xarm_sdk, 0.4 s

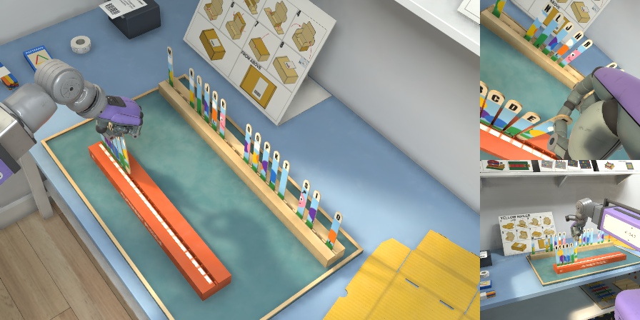R 591 247 170, -5 -4 -100, 99 15 -6, 0, tips 18 41 103, 20 51 102, 7 33 70, -8 29 65, -17 31 57. Base. Camera 464 -601 1101, 27 58 -77, 92 -38 4
arm.set_servo_cartesian([590.8, 246.9, 170.5, -176.7, 2.0, 98.6])
arm.set_gripper_position(0)
arm.move_thumb(17.6, 40.5, 103.3)
arm.move_index(20.2, 51.3, 101.8)
arm.move_middle(7.0, 32.5, 69.6)
arm.move_ring(-7.9, 28.6, 64.7)
arm.move_little(-16.8, 31.3, 56.6)
base.move(0.0, 0.0, 0.0)

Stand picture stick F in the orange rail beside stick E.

arm.set_servo_cartesian([591.5, 244.8, 159.9, -176.6, 2.7, 98.6])
arm.move_thumb(19.9, 56.4, 92.0)
arm.move_index(23.0, 37.5, 90.6)
arm.move_middle(7.0, 32.2, 69.8)
arm.move_ring(-8.1, 28.4, 63.9)
arm.move_little(-16.4, 31.3, 57.3)
base.move(0.0, -0.2, 0.0)
